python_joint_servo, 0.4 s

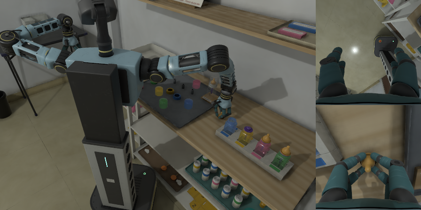R joints 18 116 -72 100 117 -39 -58, 224 -600 33, 0 0 -100, 82 57 0, 8, tips 19 -12 130, 19 12 130, -19 14 131, -19 -14 130. L joints 21 107 -2 128 -66 95 -54, 329 341 289, 0 0 -100, 0 -100 0, 112, tips 19 66 131, 19 -66 131, -19 -66 131, -19 66 131. Torso joints 722. Base. Camera -808 -388 893, 77 13 -62, 17 -99 0
right.servo_j([0.317, 2.018, -1.255, 1.740, 2.038, -0.680, -1.016])
right.gripper.move(0.008)
right.move_thumb(0.019, -0.012, 0.130)
right.move_index(0.019, 0.012, 0.130)
right.move_middle(-0.019, 0.014, 0.131)
right.move_ring(-0.019, -0.014, 0.130)
left.servo_j([0.362, 1.860, -0.037, 2.242, -1.147, 1.657, -0.940])
left.gripper.move(0.112)
left.move_thumb(0.019, 0.066, 0.131)
left.move_index(0.019, -0.066, 0.131)
left.move_middle(-0.019, -0.066, 0.131)
left.move_ring(-0.019, 0.066, 0.131)
torso.move(0.722)
base.move(0.000, 0.000, 0.000)

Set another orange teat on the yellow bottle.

right.servo_j([0.455, 2.161, -1.375, 1.621, 2.252, -0.837, -1.349])
right.gripper.move(0.000)
right.move_thumb(0.019, -0.010, 0.129)
right.move_index(0.019, 0.009, 0.129)
right.move_middle(-0.019, 0.009, 0.129)
right.move_ring(-0.019, -0.010, 0.129)
left.servo_j([0.361, 1.861, -0.033, 2.241, -1.144, 1.659, -0.940])
torso.move(0.721)
